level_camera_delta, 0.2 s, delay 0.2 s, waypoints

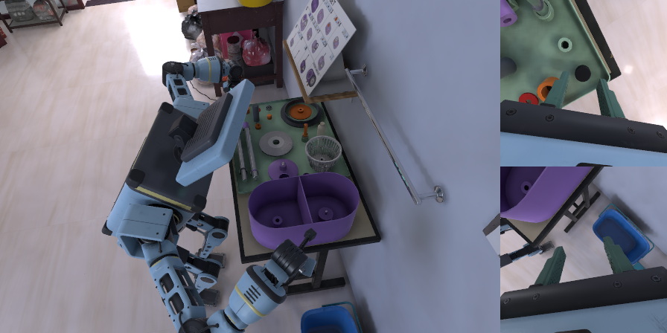R 74 992 420, 17 93 33, 89 0 -45, 60. L -174 1182 1393, -11 98 -14, -81 0 59, 44. Base. Camera 1959, -6 77 63, 100 7 0

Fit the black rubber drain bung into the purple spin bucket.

R501500500500500501500 L500520497500500500500 B500500500
